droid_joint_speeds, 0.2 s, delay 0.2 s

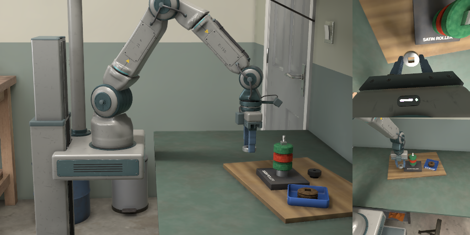R joints 27 27 8 109 -5 44 -22, 511 -170 104, 1 0 -100, 9 -100 0, 43. Torso joints 480. Base. Camera 193 -1747 549, 5 98 -22, 100 -5 0

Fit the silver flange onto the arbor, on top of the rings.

[0.11, 0.23, 0.03, -0.85, -0.02, 0.63, -0.15, 0.65, 0.000, 0.000, 0.000, 0.00]
